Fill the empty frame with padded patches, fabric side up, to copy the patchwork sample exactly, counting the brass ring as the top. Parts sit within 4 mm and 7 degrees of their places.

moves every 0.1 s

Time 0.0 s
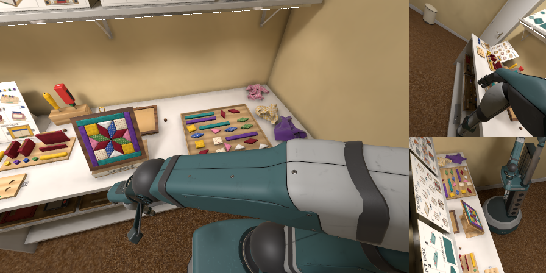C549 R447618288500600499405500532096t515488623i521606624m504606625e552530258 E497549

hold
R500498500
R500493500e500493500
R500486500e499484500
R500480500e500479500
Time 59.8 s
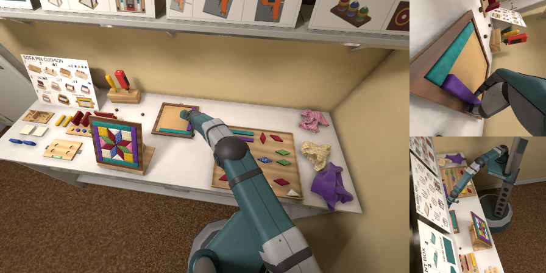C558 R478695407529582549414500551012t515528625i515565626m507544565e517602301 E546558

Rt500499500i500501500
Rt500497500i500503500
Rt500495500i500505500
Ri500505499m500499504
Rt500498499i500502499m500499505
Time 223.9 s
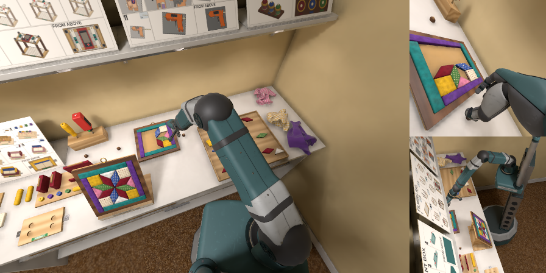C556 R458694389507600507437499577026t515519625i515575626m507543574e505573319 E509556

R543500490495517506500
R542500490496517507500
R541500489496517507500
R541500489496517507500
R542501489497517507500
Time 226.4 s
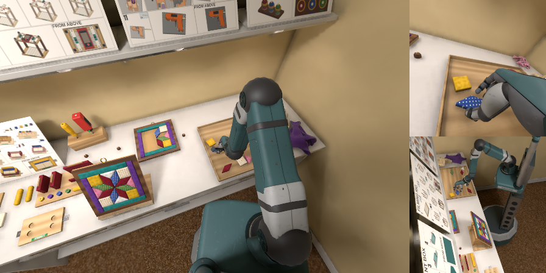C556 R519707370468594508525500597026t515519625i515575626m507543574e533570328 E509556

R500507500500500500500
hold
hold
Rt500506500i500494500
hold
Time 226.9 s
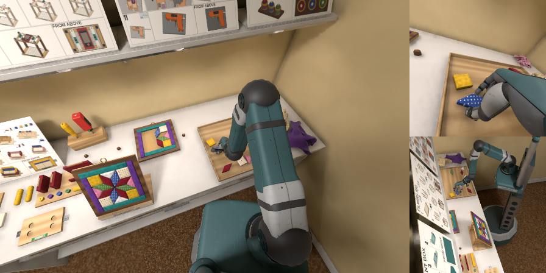C556 R519708370468594508525500597021t515522625i515572626m507543574e533572329 E509556

Rt500506500i500494500
Rt500505500i500494500
Rt500503499i500496499
Rt501505498i501494498m500500497
R501499500
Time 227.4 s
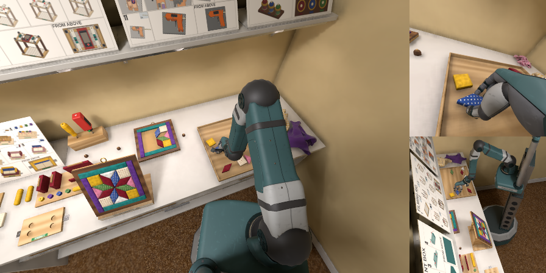C556 R519708370468594508525500597017t515524624i515569625m507543573e533572329 E509556

R501492500t501508499i501493499m500500497
R499484500m500500497
R494477500500498500500
R487474501500497500500t500507499m500500497
R473477503500494500500
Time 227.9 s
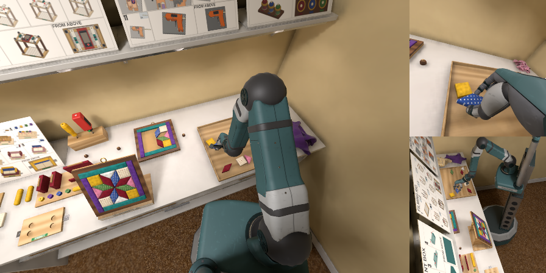C556 R515698371468594507522500598017t515525625i515569626m507544568e532564324 E509556

R459484504500491500500
R450491505500489500500m500501498
R446496506500489500500
R445498506500489500500
R444499505500489500500
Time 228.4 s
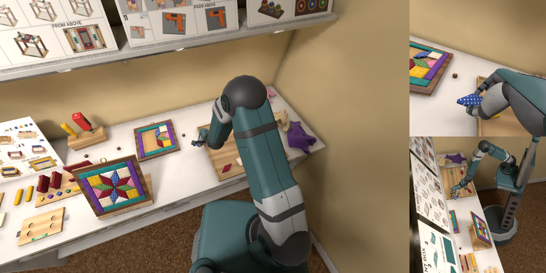C556 R488694374468595501501500600017t515524625i515569626m507545566e520562319 E509556

R444500504500490500500
R444500504500490501500
R444499505500491501500
R444499505500491500500
R445499505500492500500
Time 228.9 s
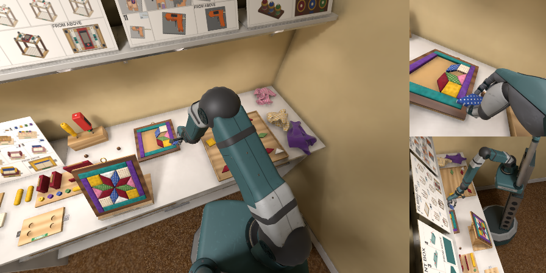C556 R461694377468595495485500599017t515524625i515569626m507545566e507567317 E509556

R446500504500492501500
R445500504501493501500
R445500505501493501500
R447501505500494500500
R451504504500494500500
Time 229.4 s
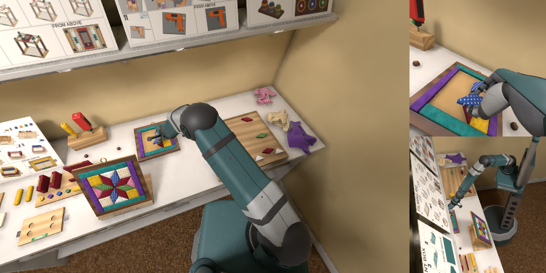C556 R429695380469595490471501596017t515524625i515569626m507545566e495578315 E509556

R458508504501495501500
R466513503501497501500
R478519502500498501500
R489523501
R497520501
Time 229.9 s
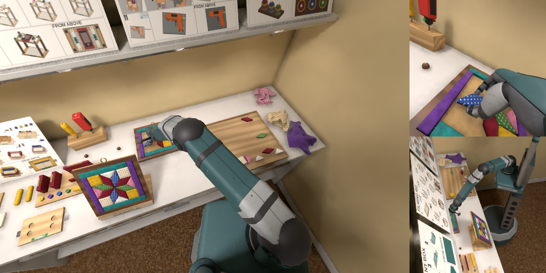C556 R415704381470595488466500594017t515524625i515569626m507545566e488593315 E509556

R501515500501500500500
R502508500501497498500
R502502499502495496500
R502500499503493494500
R502500498503491493500
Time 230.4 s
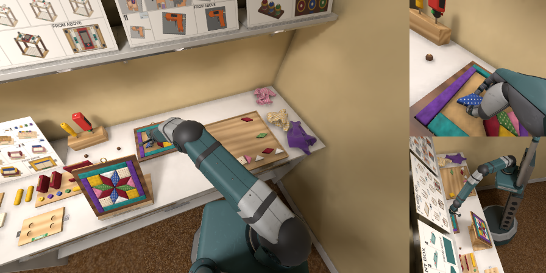C556 R416707381477597490458500591017t515525625i515569626m507545566e487596316 E509556

R502500498504489492500
R503499498505487491500
R503500497506486491500
R503500497506486492500
R503500497506486492500
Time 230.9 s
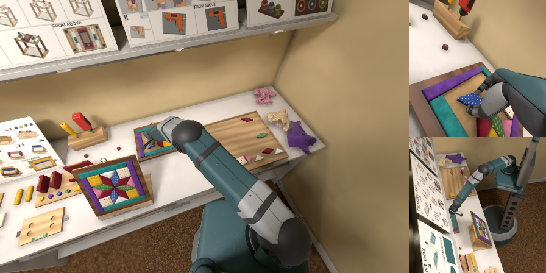C556 R418707380495600496437500577017t516525625i515569626m507545566e487595315 E509556

R503500497506486492500
R503500497506487493500
R503500497506488494500
R502500497506489495500
R502500498505491496500
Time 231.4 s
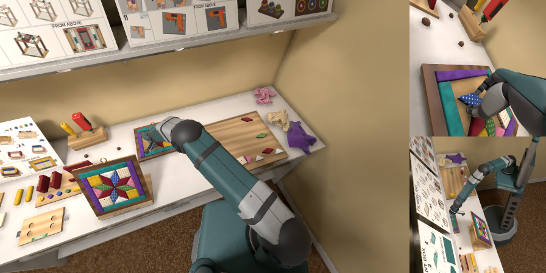C556 R420707379507599508421500561017t515525625i515569626m507545566e487593314 E509556

R502500498504493497500
R502500498504494498500t499506499
hold
hold
hold
R503500500501499499500
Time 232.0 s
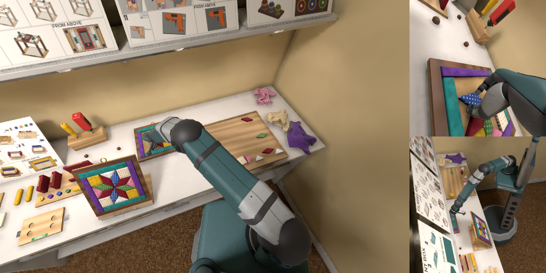C556 R421707378508599513417500556017t515525625i515569626m507545566e487592314 E509556

R505500500502498499500
R504500500
hold
R501501500500499499500
hold
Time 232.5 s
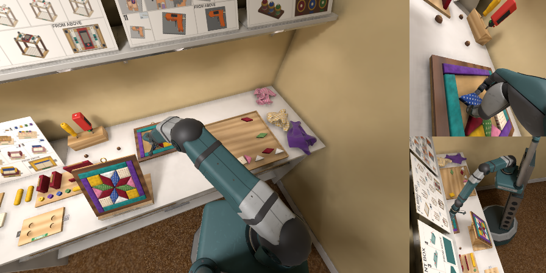C556 R422707378509598515416500554017t515525625i515569626m507545566e487592314 E509556

R500500500500500500500
Rt499505499i500494499
Rt500502500i500498500
Rt500499500i500501500
Rt500497500i500503500
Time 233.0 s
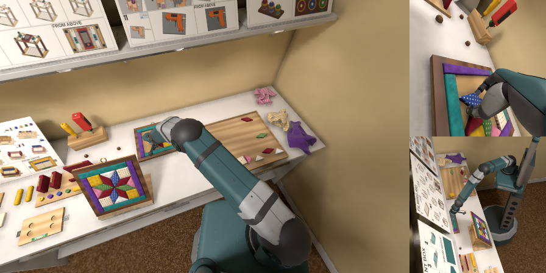C556 R422707378509598515416500554019t515524625i515570626m507545566e487592314 E509556

Rt500495500i500505500
Rt500495500i500505500m500499504
Rt500497500m500499505
Ri500501500m500500506
Rt501500500m500500504
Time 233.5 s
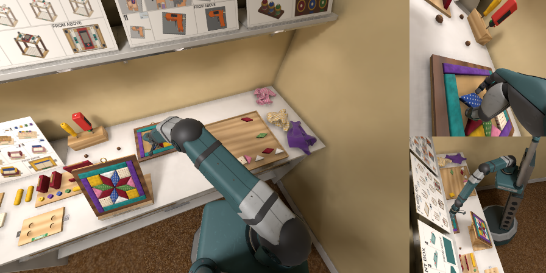C556 R422707378509598515416500554026t514519625i515575626m507544571e487592314 E509556

Ri500499500
Rm500500502
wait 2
R501493500
R502485500
R506478502499502500500
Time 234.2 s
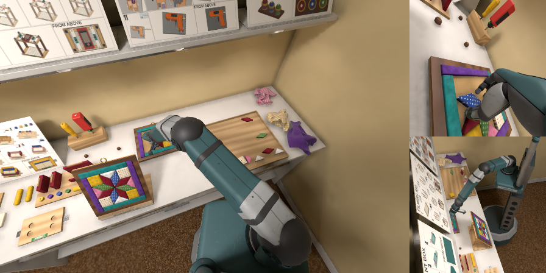C556 R423704378509598515416500554025t515519625i515575626m507544574e488589314 E509556

R513475505499504501500
R527479510498507501500
R539485514497510502500
R546491517497513502500
R550496518497514502500
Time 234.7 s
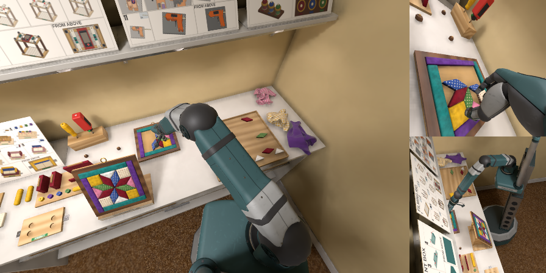C556 R438695384508599510425500566025t515519625i515575626m507544574e496577316 E509556

R551499519497514502500
R552499519497515503500
R552500519497515503500
R552500519497515503500
R553500519498515503500
